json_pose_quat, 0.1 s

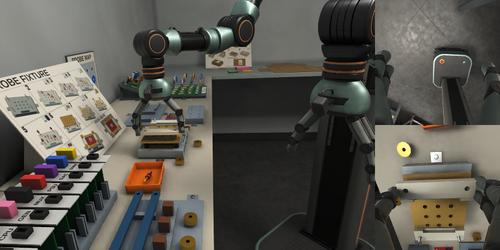R 590 -242 84, 0 3 -100, 74 -67 -2, 107, tips 0 -64 146, 12 60 147, -12 60 147. L 484 182 114, 0 0 -100, 0 -100 0, 126, tips 0 75 145, 12 -74 147, -12 -74 147. Base. Camera 941 364 348, -56 -75 -35, -79 61 -5
{"right": {"position": [0.590, -0.242, 0.084], "rotation": [0.012, -0.915, -0.403, -0.006], "gripper": 0.107, "thumb": [0.000, -0.064, 0.146], "index": [0.012, 0.060, 0.147], "middle": [-0.012, 0.060, 0.147]}, "left": {"position": [0.484, 0.182, 0.114], "rotation": [0.000, -1.000, 0.000, 0.001], "gripper": 0.126, "thumb": [0.000, 0.075, 0.145], "index": [0.012, -0.074, 0.147], "middle": [-0.012, -0.074, 0.147]}, "base": [0.000, 0.000, 0.000]}

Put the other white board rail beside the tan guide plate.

{"right": {"position": [0.590, -0.242, 0.077], "rotation": [0.011, -0.915, -0.404, -0.006], "gripper": 0.092, "thumb": [0.000, -0.046, 0.147], "index": [0.012, 0.047, 0.148], "middle": [-0.012, 0.044, 0.148]}, "left": {"position": [0.484, 0.183, 0.114], "rotation": [0.000, -1.000, 0.000, 0.000]}}
